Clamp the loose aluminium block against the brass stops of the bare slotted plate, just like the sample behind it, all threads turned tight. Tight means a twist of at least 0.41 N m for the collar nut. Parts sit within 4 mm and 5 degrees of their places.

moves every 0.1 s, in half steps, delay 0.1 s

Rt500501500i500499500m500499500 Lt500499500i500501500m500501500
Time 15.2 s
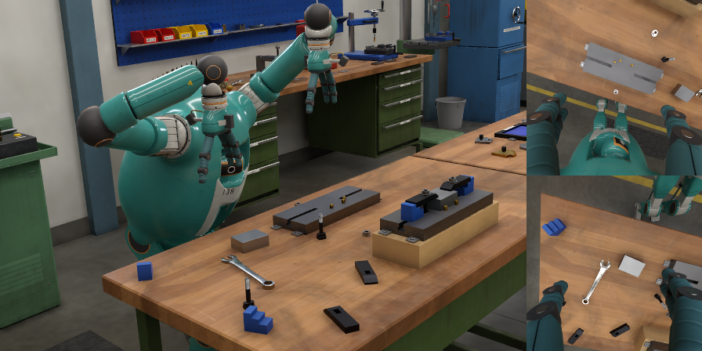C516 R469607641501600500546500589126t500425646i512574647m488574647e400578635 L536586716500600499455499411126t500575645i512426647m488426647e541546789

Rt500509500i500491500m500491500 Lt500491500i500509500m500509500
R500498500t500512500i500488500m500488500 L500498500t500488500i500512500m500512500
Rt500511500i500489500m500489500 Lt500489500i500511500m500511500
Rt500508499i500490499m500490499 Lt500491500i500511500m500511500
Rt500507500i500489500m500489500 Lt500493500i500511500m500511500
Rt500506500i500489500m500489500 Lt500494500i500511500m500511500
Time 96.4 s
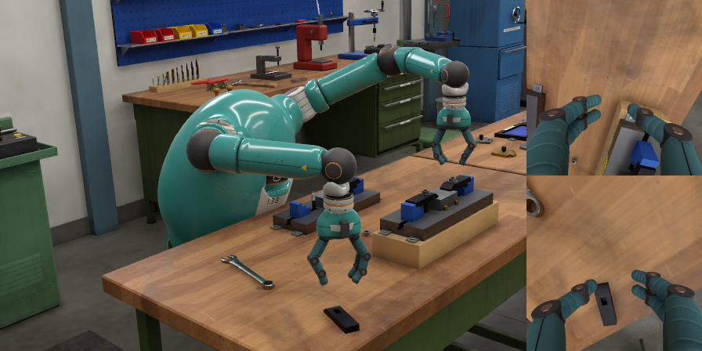C516 R533647563500600501596500527048t500467646i512532647m488532647e470588602 L626628706500600500586500449036t500527646i512474647m488474647e595566774

R490508416498482500500
R494506444496488500500
R500502472
hold
R502500498500500500500
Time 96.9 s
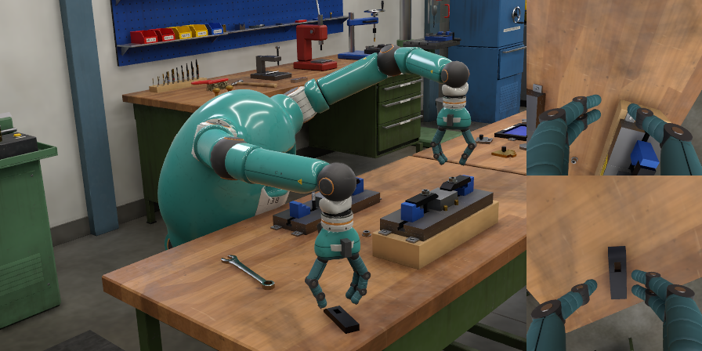C516 R532649549500600500593500536048t500467646i512532647m488532647e480592603 L626628706500600500586500449036t500527646i512474647m488474647e595566774

hold
hold
R508508501
R514516499
R512530499
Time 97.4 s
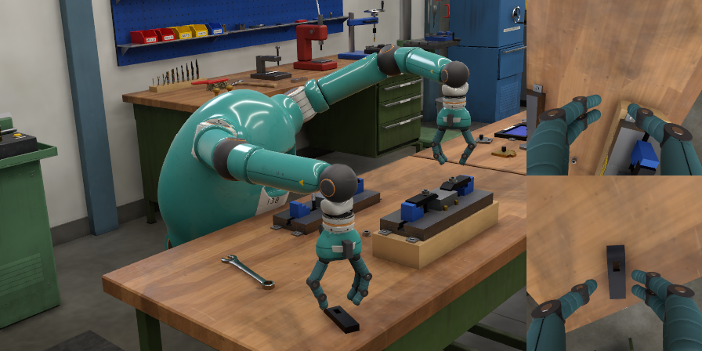C516 R533651549500600500593500536048t500467646i512532647m488532647e482593603 L626628706500600500586500449036t500527646i512474647m488474647e595566774

R504538500
R500534500e496506502
R500520500
R500508500
hold
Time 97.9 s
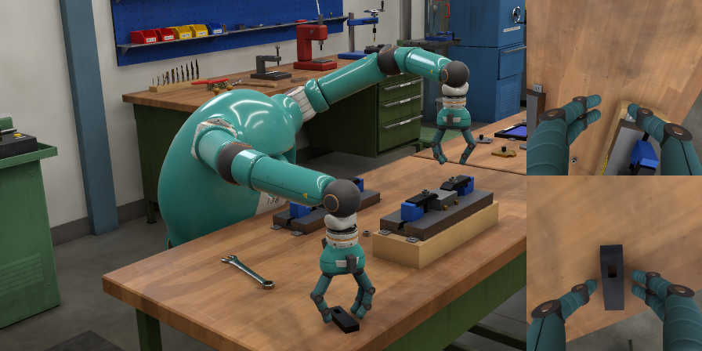C516 R534657549500600500593500536048t500467646i512532647m488532647e483595603 L626628706500600500586500449036t500527646i512474647m488474647e595566774

hold
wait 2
Rt500505500i500495500m500496500
Ri500494500m500495500
Rt500505500
Rt500506500i500494500m500495500
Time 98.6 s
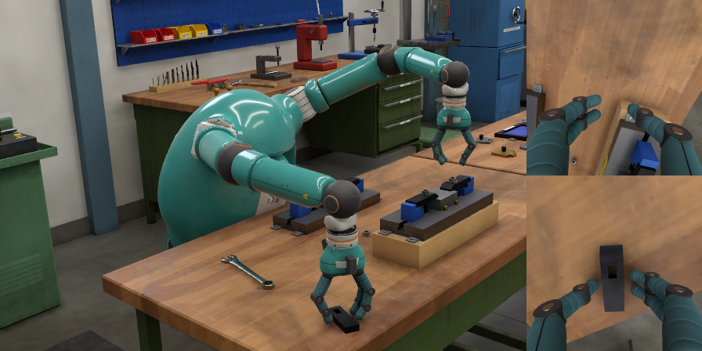C516 R534657549500600500593500536040t500471646i512528647m488529647e483595603 L626628706500600500586500449036t500527646i512474647m488474647e595566774

Rt500506500i500494500m500495500
Rt500506500i500494500m500495500
Rt500503500i500494500m500495500
Rt500500499i500494499m500495500
Ri500499499m500495500
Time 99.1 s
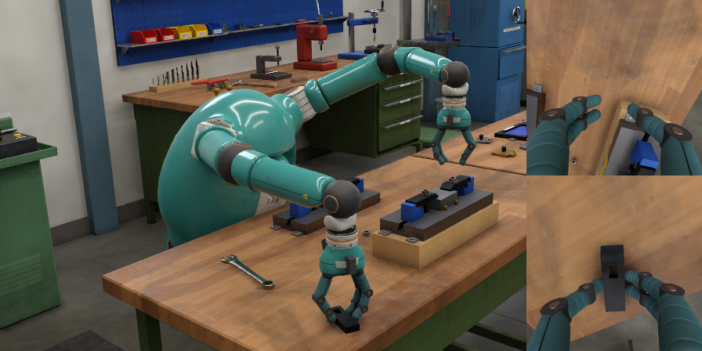C516 R534657549500600500593500536028t500477646i512521647m488522647e483595603 L626628706500600500586500449036t500527646i512474647m488474647e595566774

Rm500495500
Rt500504499i500497499m500499499
Rt500511497i500492498m500495498
Rt500517494i500487496m500491496
Rt500518494i500487496m500489496
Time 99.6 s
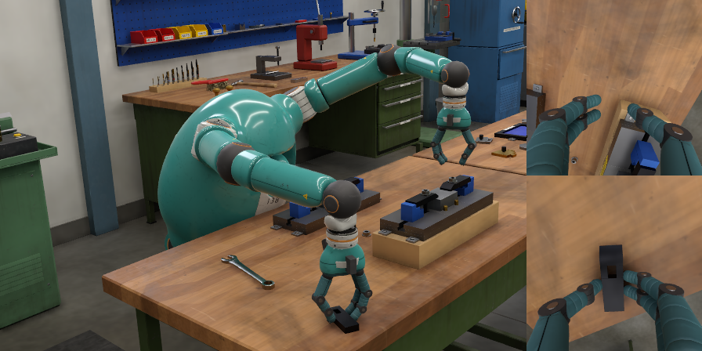C516 R534657549500600500593500536026t500477645i512519646m488520646e483595603 L626628706500600500586500449036t500527646i512474647m488474647e595566774

Ri500487496
R500498500
R500492500t500516495
R500482500
R500470500
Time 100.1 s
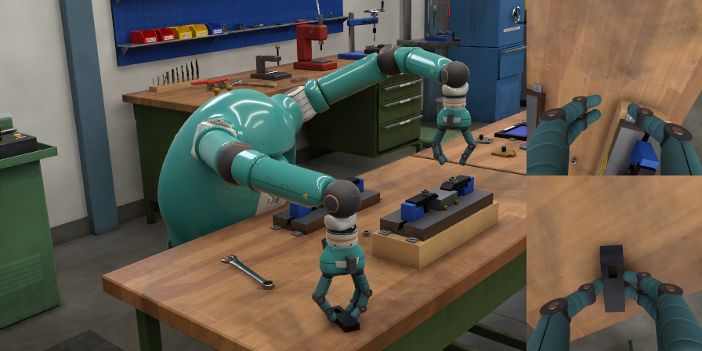C516 R534656549500600500593500536025t500478645i512519647m488520646e483595603 L626628706500600500586500449036t500527646i512474647m488474647e595566774

R500452500
R502438500
R502444502
R502462502
R500482500
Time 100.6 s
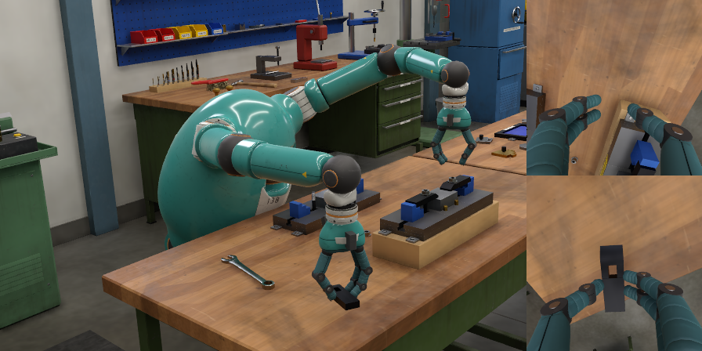C516 R534644549500600500593500536025t500478645i512519647m488520646e484590604 L626628706500600500586500449036t500527646i512474647m488474647e595566774

hold
hold
B496502496
B486506485
B472513471
B460520458
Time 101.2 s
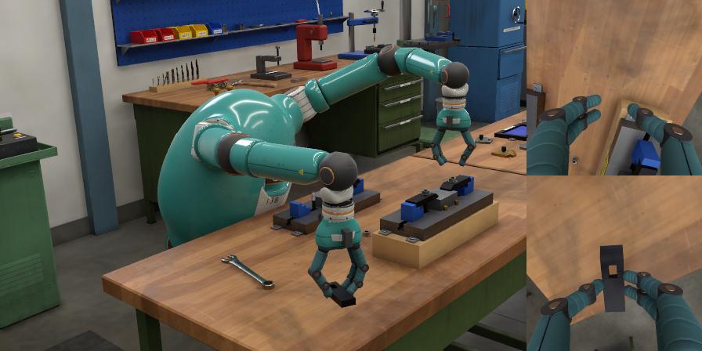C516 R527644550499600501594500533025t500478645i512519647m488520646e475590609 L623628704500600500585500447036t500527646i512474647m488474647e592566774

R492490507i500486495 B452524449
B450525447
B454523452
B463518461
B477511475
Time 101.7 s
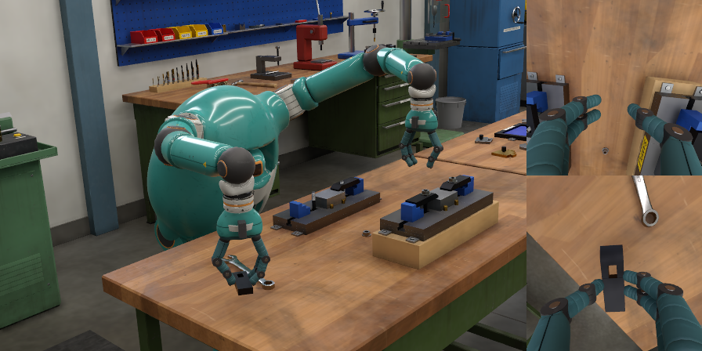C516 R473643570500600500599500515025t500478645i512519647m488520646e437590634 L597627703501600500573499432036t500527646i512474647m488474647e582566776

B492505490
hold
hold
hold
hold
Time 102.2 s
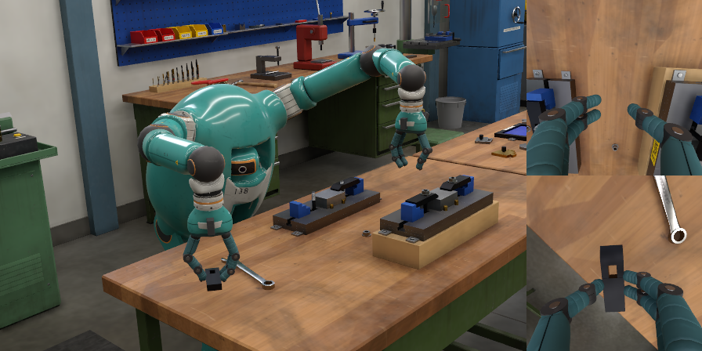C516 R470644571500600500599500513025t500478645i512519647m488520646e434590636 L596628702500600500572500431036t500527646i512474647m488474647e582566776

hold
hold
R502498502 L502500500500502500500
R507496518500504500500 L501500510500514500500
R516494535500508500500 L503502520500530500500
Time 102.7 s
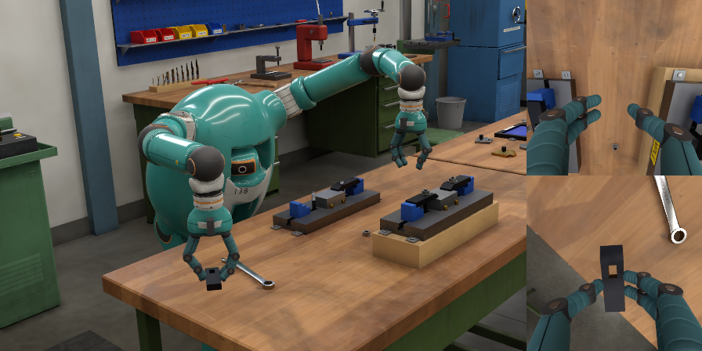C516 R470643573500600500599500512025t500478645i512519647m488520646e432589637 L596628703500600500569500428036t500527646i512474647m488474647e582566777

R531492564500514500500 L507516536500552500500
R542490587500520500500 L509530547500572500500
R550486607500522500500 L512550555500586502500
R554486615500524498500e463476511 L510564555500588502500
R556486618500526498500 L509558545500572500500e515520543
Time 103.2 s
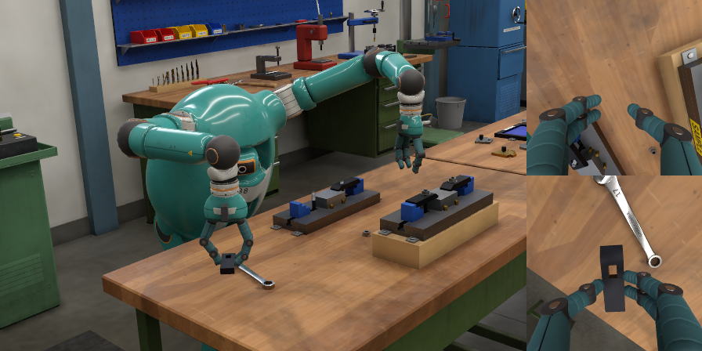C516 R479641593500600500600500497025t500478645i512519647m488520646e419584639 L598636714500600500519500402036t500527646i512474647m488474647e587572789

R557486620500528500500 L506540532500550500500
R557486620500526500500 L503520516500526500500
R556488618502526500500
R558486618502526500500 L500500500
R558486616502526500500e540488497
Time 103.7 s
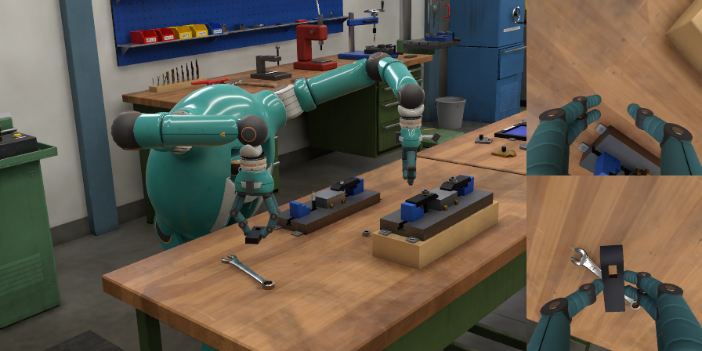C516 R493638625500600500596500473025t500478645i512519647m488520646e421581639 L599643720500600500487500401036t500527646i512474647m488474647e588574793

R558488618500526498500e546484499
R558488618500526498500e556484500
R557488620502528500500e570484503
R557488620502528500500e577482507
R557492620500526500500e585482512
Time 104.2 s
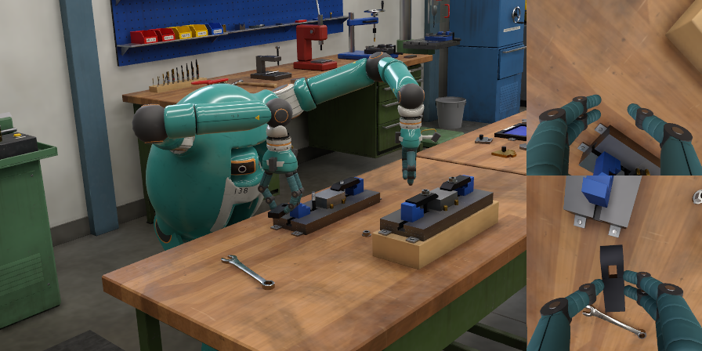C516 R508635658500600500587500451025t500478645i512519647m488520646e438577640 L599643720500600500487500401036t500527646i512474647m488474647e588573793

R556494616500526498500i500485494e592482520
R554498611500526498500
R549496603502524500500
R536500578502518500500
R521504545500510498500
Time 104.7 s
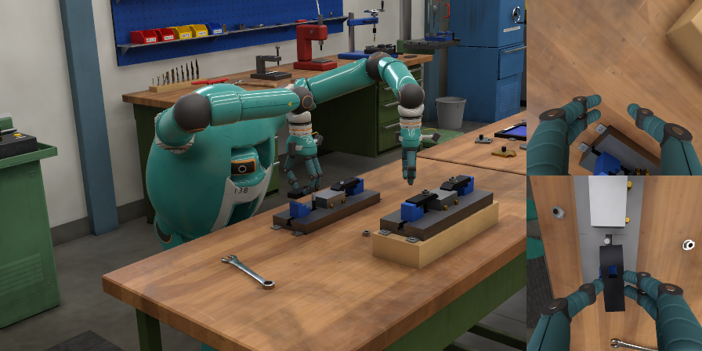C516 R522635687500600500574500433025t500478645i512519646m488520646e461574646 L599643720500600500487500401036t500527646i512474647m488474647e588573793

R509504519500504498500
hold
hold
hold
hold
R504502498502500500500
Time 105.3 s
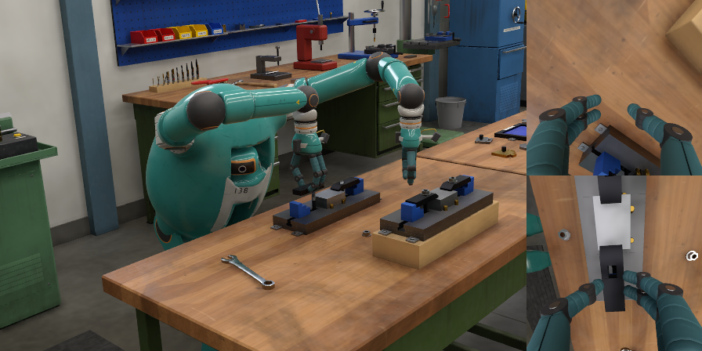C516 R523635691501600500572500430025t500478645i512519646m488520646e463574647 L599643720500600500487500401036t500527646i512474647m488474647e588573793

R508508497504500502500
R506516498504500502500
R502522500
R500520500
R500516500
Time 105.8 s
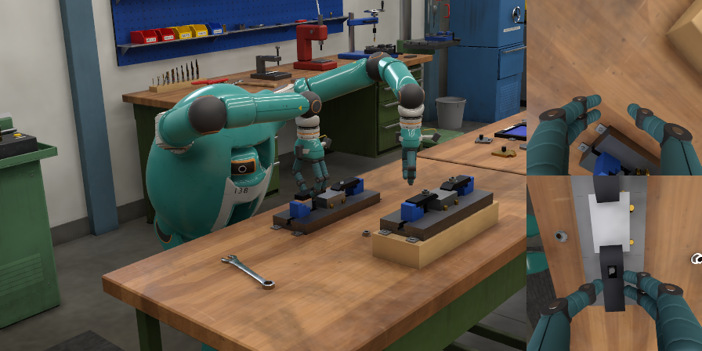C516 R525640691500600502572502430025t500478645i512519646m488520646e464577646 L599643720500600500487500401036t500527646i512474647m488474647e588573793

R498512498
R496512498e498498500
R498508498
hold
hold
